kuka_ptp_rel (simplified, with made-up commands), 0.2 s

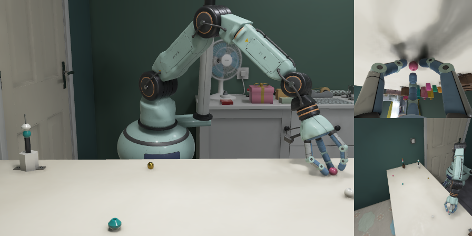R joints -34 38 83 -16 23 -48, 556 385 20, 40 25 -88, -10 97 23, 31, tips 0 -23 146, 21 12 146, -21 12 146. Torso joints 160. Base. Camera 1399 -231 349, -96 20 -19, 21 98 -1

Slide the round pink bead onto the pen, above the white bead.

PTP_REL {A1 0.00, A2 -0.05, A3 0.06, A4 -0.01, A5 -0.03, A6 0.01}
GRIP(23.7)
